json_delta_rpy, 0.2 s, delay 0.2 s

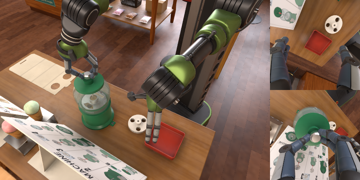R 673 -35 1045, -16 9 -98, -85 50 18, 18, tips 0 -18 144, 12 16 146, -12 18 146. L 595 221 965, 6 0 -100, -73 -68 -4, 126, tips 0 75 145, 12 -74 147, -12 -74 147. Base. Camera 872 438 1502, -45 -49 -75, -74 67 0

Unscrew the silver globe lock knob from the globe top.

{"right": {"position": {"x": 0.4, "y": 0.7, "z": 0.1}, "rotation": {"roll": 0.3, "pitch": 0.0, "yaw": 3.0}, "grip": 0.03, "thumb": {"thumb_x": 0.0, "thumb_y": -0.5, "thumb_z": 1.6}}}
